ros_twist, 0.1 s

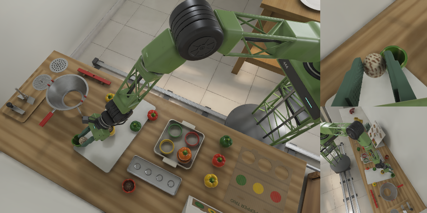R 1175 41 110, 82 21 -53, 25 -97 0, 36. Base. Camera 908 403 1055, -11 -43 -90, -97 24 1

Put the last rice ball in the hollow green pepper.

twist: {linear: {x: 0.077, y: -0.051, z: -0.009}, angular: {x: 0.00, y: 0.00, z: 0.00}}
gripper: {position: 0.035}
cmd_vel: {linear: {x: 0.000, y: 0.000}, angular: {z: 0.00}}
